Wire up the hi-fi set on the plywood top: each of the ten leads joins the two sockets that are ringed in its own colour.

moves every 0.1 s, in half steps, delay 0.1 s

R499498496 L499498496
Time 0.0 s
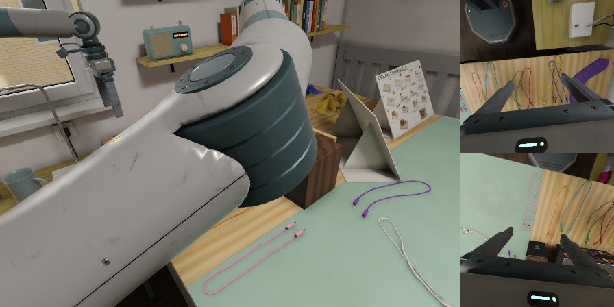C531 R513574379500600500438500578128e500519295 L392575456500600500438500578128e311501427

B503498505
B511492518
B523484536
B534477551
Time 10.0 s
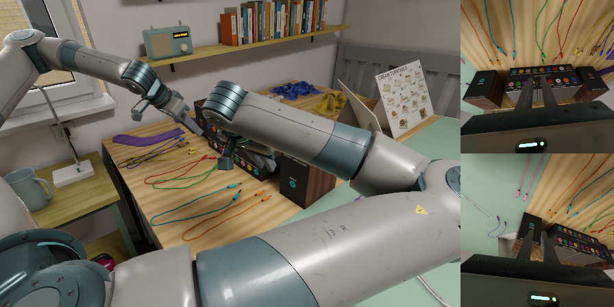C531 R518594386534582546419500559021e562557306 L465593442542582539431500573021e357520436

B502504462
B502506448
B502507444
B502506450
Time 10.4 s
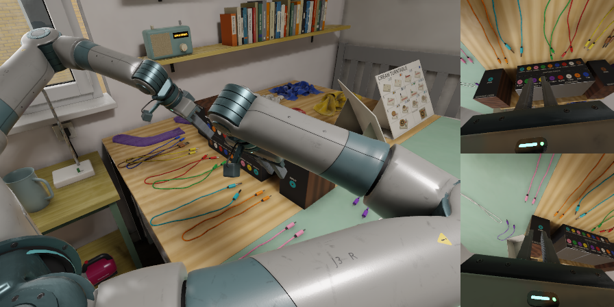C531 R526594376538582543425500566021e562557293 L478593436545582535438500579021e370520441

B502504465
B501502484
hold
hold
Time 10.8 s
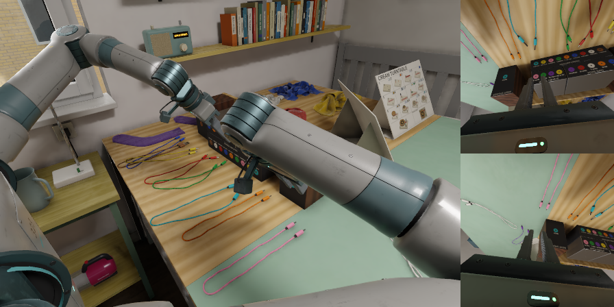C531 R533594364542582539432499574021e560557277 L492593429548582531447500585021e385520445

hold
hold
hold
hold
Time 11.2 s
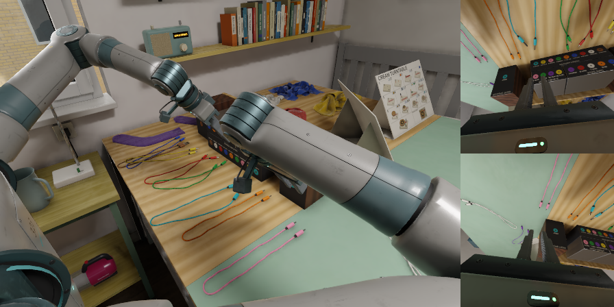C531 R533594364542582539432500574021e560557277 L492593429548582530447500585021e384520445

hold
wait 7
B500502500
B502511500
B505526500
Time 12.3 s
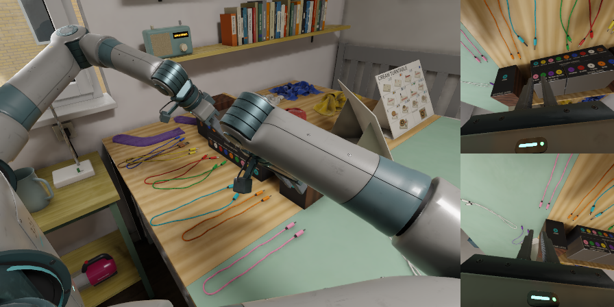C531 R533594364542582539432499574021e560557278 L492593429548582530447500585021e384520445

B508539500
B509541500
B507533500
B504516500
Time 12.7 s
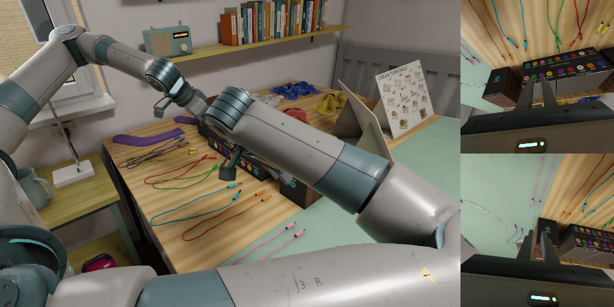C531 R524594376542582539432500574021e552557289 L483594440548582530447500585021e376521456

hold
hold
hold
hold
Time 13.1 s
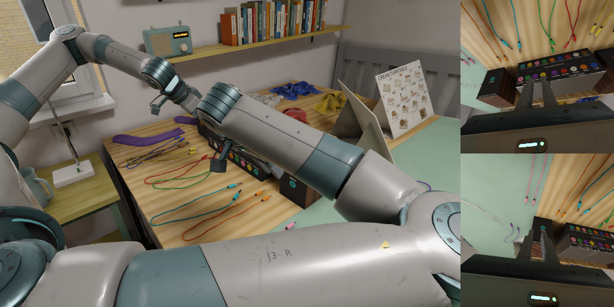C531 R523594378542582539433499574021e550557291 L482593442548582530447500585021e375520459

hold
hold
hold
hold
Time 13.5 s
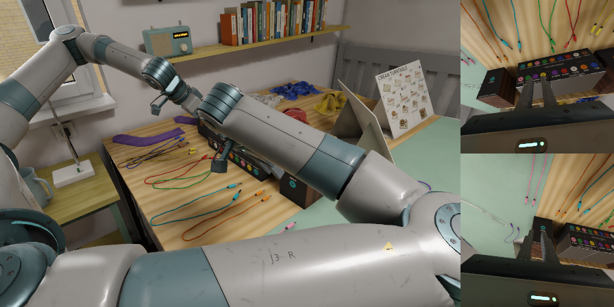C531 R522594379542582539432500574021e550557292 L481594443548582530447500585021e374520459

hold
hold
hold
hold
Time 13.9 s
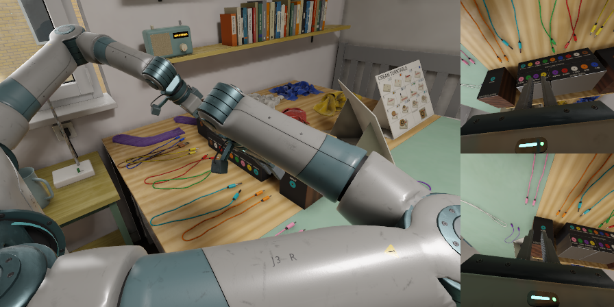C531 R523594379542582539432500574021e550557292 L482593443548582530447500585021e374520459

hold
hold
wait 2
B499496505
B496485519
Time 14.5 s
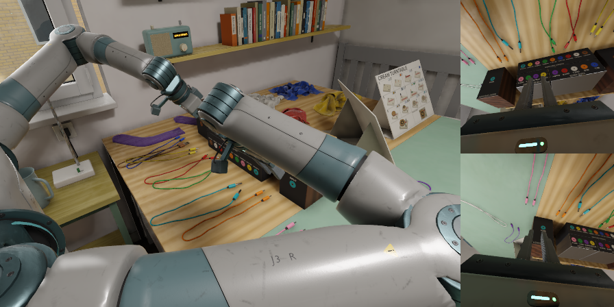C531 R523594379542582539432500574021e550557292 L482593443548582530447500585021e374520459

B492470537
B489459550
B489457552
B491465542
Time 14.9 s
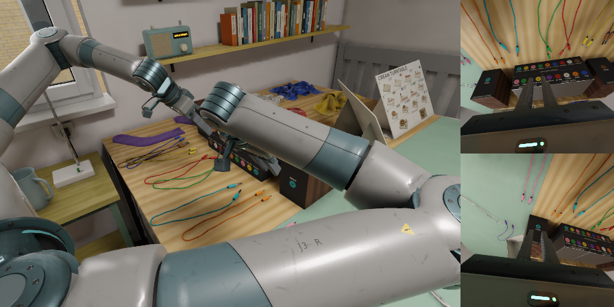C531 R521594382539582542426500567021e556557297 L474594443546582534439500580021e366520448

B495481523
hold
hold
hold
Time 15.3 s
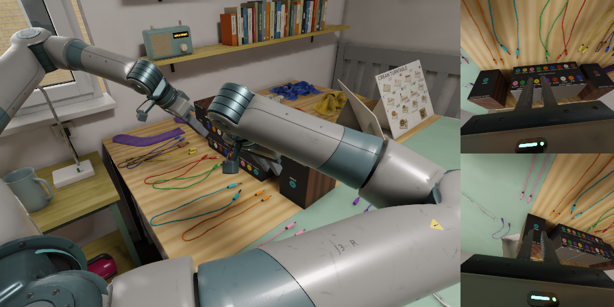C531 R521594384535582545421499561021e562557303 L470594440542582538433500575021e361521438

hold
hold
hold
hold
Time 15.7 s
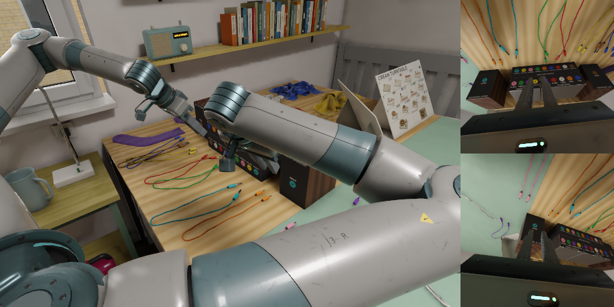C531 R520593384535582546421500561021e562557303 L469593441543582538433500575021e360520439

hold
hold
hold
hold
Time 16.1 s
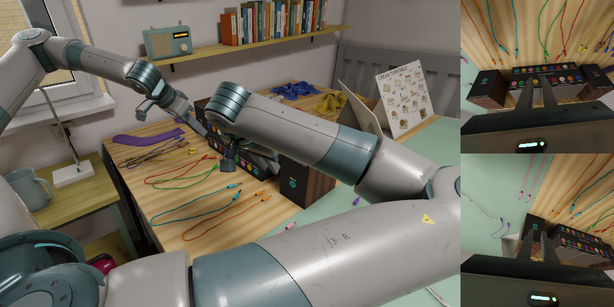C531 R520594384535582545421500561021e562557303 L469593441543582538433500575021e361520438

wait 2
L497498502
L493496504502500499500
L491494508e490496499
L489490512502500496500e485490496
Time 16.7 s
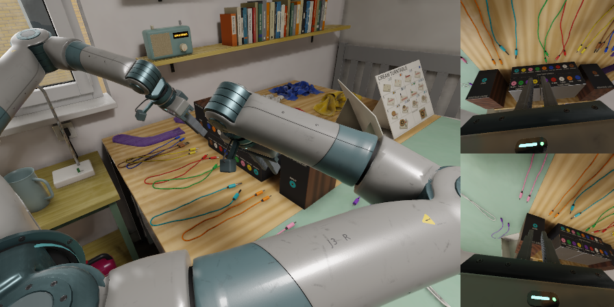C531 R520594384535582545421500561021e562557303 L469593441543582538433500575021e360520438

L486488519504500495500e479486494
L481488522506500494500e474486493
L479486526506500494500e469486494
L476484528507500493500e466484492
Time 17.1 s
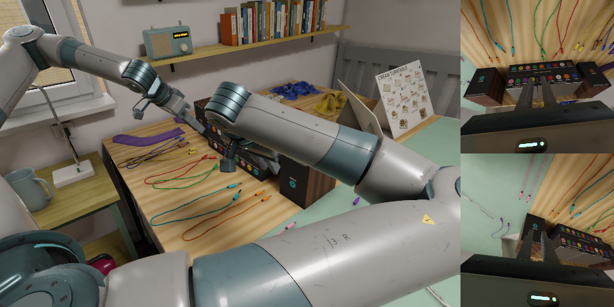C531 R520594384535582545421500561021e562557303 L467592445545580540433500575021e357518437

L471480532506500491500e459480489
L467480534506500491500e451478487
L463478534505500489500e447478485
L458476535507502488500e443480483
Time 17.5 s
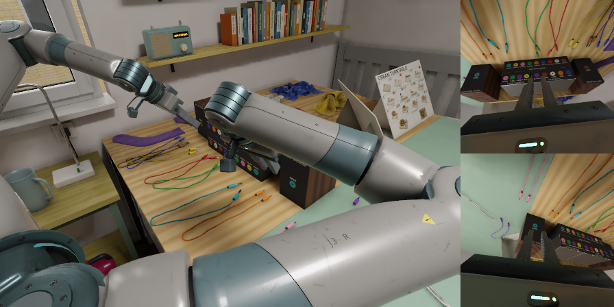C531 R520594384535582545421500561021e562557303 L462589450549576543434501575021e350515436

L456474534507502488500e436480480
L451474535507502488500e434480477
L447474533506502487500e430482475
L444474528504504485500e425482471
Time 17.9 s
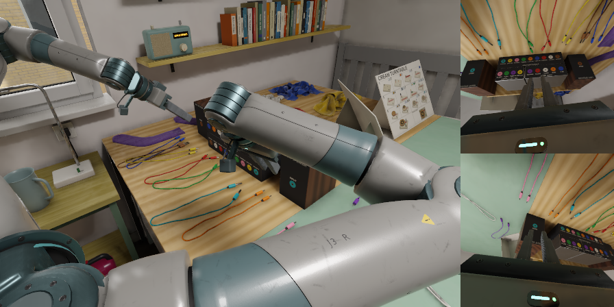C531 R520594384535582545421500561021e562557303 L455585456555571545435503576021e339511432

L442476522503506483500e421486468
L439476517503506483500e417492466
L436478509502508482500e418498464
L436480502501508483500e412502462
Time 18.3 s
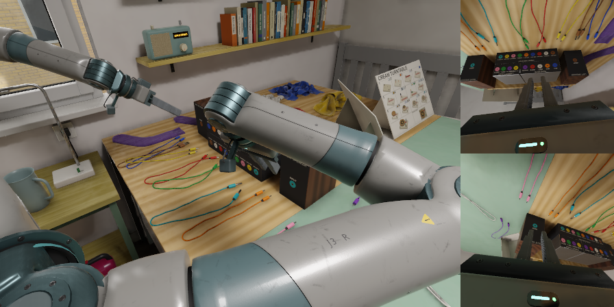C531 R520594384535582545421500561021e562557303 L445581460563564544438507578021e325509427

L437482492499510481500e413506460
L438486483498512479500e415514459
L441488472496514476500e413520457
L444490460493516476500e413528457
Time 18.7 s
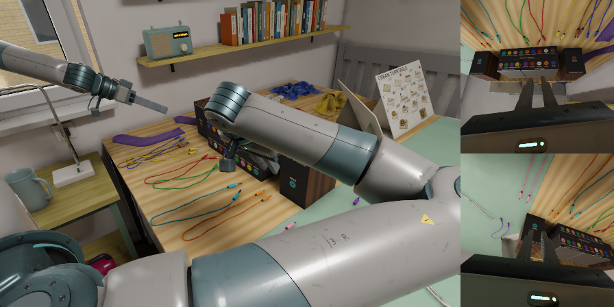C531 R520594384535582545421500561021e562557303 L434578460573556540444515582021e309510420

L448490448492518474500e416536457
L455492436491522472500e419546458
L461494423490524471500e420556460
L467494411489528469500
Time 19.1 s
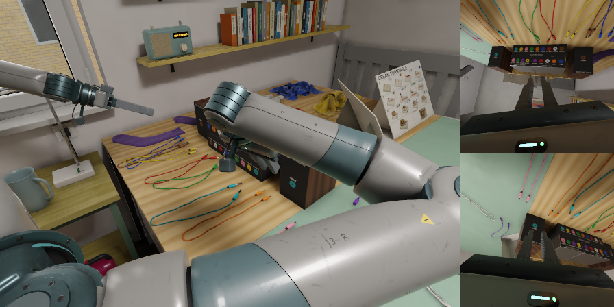C531 R520594384535582545421500561021e562557303 L426577451584545529457526586021e293516412

L472492404493530468500
L475490406506532469500
L480488424530532473500e443604476
L488488453555526478500
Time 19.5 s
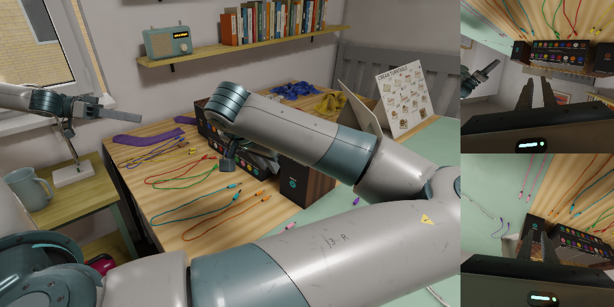C531 R520594384535582545421500561021e562557303 L421576436595529513478534591021e280528405

L494484487573514483500
L503478515573502483500
L508468533556492479500
L513464542529486476500
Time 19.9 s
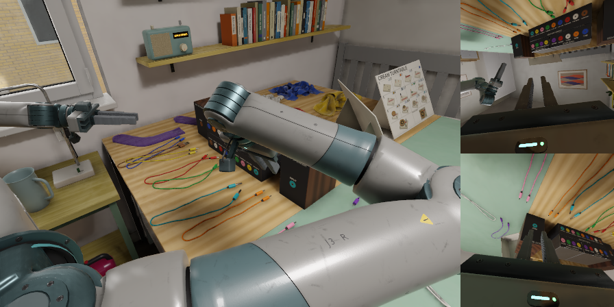C531 R520594384535582545421500561021e562557303 L420573434598513513487498599021e273549403

L518462548504482471500
L526466553486480471500
L530480559472478476500e549630530
L535500563463476484500e558610536
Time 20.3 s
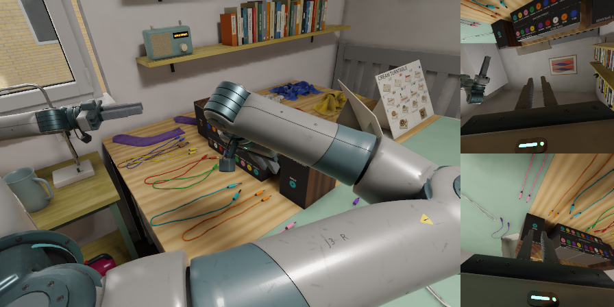C531 R520594384535582545421500561021e562557303 L424568443597497523477497597021e275572405

L539520563458476492500e563594540
L544532555457478497500e568572544
L548540547456482503500
L555544535456484506500
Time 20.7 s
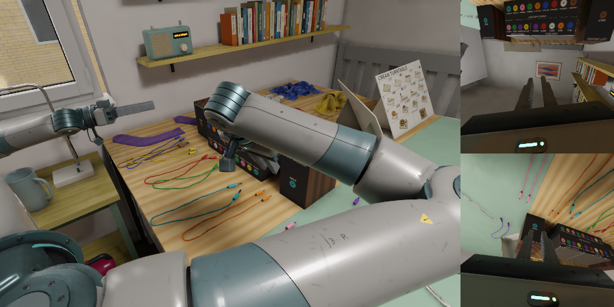C531 R520594384535582545421500561021e562557303 L430571454593499537464522591021e285588411

L560546525458488509500
L565546512460490512500e587532555
L568544500464492514500e588516556
L570542489466494518500e591506557
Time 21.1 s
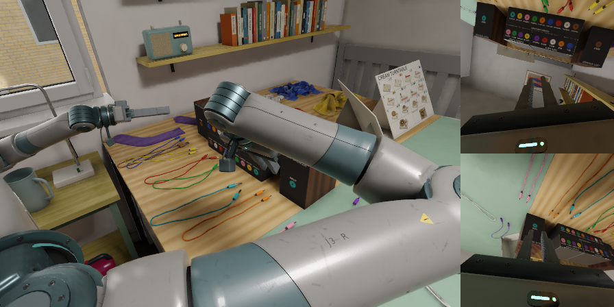C531 R520594384535582545421500561021e562557303 L441579458590514541457541580021e298596419

L568540479468496521500e592500554
L568536472472498523500e596492554
L563534465475500524500e594484550
L558530461479500526500e593478549
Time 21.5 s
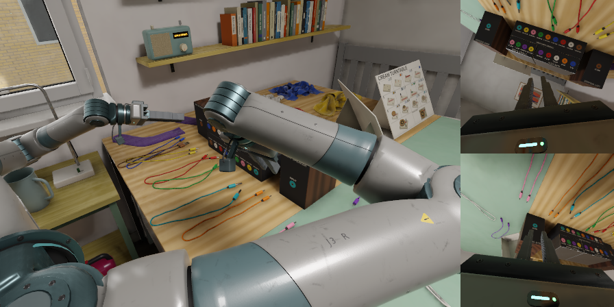C531 R520594384535582545421500561021e562557303 L453586455586531540450549571021e313596429

L552528458480500528500e590470545
L548524456484500530500e591464543
L540520456487502531500e588460538
L533516456491502530500e587454533
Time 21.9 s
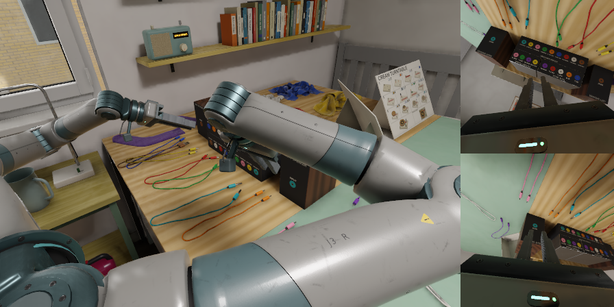C531 R520593384535582545421500561021e562557303 L462591449580549535442548565021e329592436

L525514459494500531500e580454530
L519510461497500531500e578450527
L513506462498498530500e573448523
L507504467500498529500e572448517
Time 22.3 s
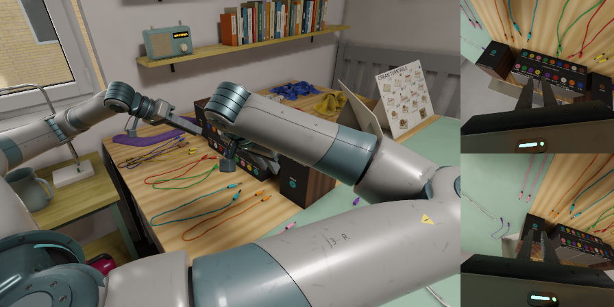C531 R520594384535582545421500561021e562557303 L466594443571562533435541564021e342584442

L503502469503498529500e568448515
L499500474504498528500e561448512
L496496479505498526500e556448508
L492494481507496524500e550450507
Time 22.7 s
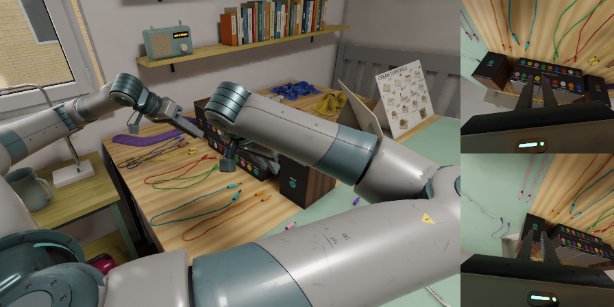C531 R520594384535582545421500561021e562557303 L467595437558574535428527564021e354575444

L492492484506496523500e545456506
L490492485507496522500e545456503
L489490488508496519500e537458502
L489490491508496519500
